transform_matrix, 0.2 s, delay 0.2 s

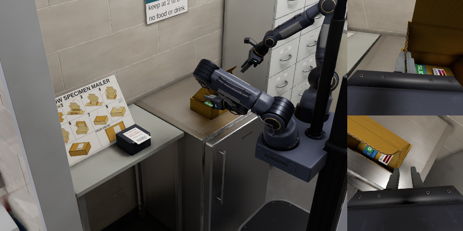R 468 -144 203, 55 15 -82, 51 -84 18, 26. L 516 98 114, 99 -2 -16, -2 -100 3, 2. Base. Camera -597 1487 1122, 59 -61 -53, -73 -69 -2
right matrix: 0.661 0.514 0.546 0.468 0.524 -0.838 0.155 -0.144 0.537 0.184 -0.823 0.203; gripper: 0.026
left matrix: 0.163 -0.020 0.986 0.516 0.023 -0.999 -0.024 0.098 0.986 0.027 -0.163 0.114; gripper: 0.002
base: 0.000 0.000 0.000

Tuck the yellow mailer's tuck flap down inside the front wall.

right matrix: 0.562 0.723 0.401 0.487 0.728 -0.663 0.175 -0.140 0.393 0.194 -0.899 0.235; gripper: 0.054
left matrix: 0.159 -0.019 0.987 0.516 0.025 -0.999 -0.024 0.098 0.987 0.028 -0.158 0.114; gripper: 0.004
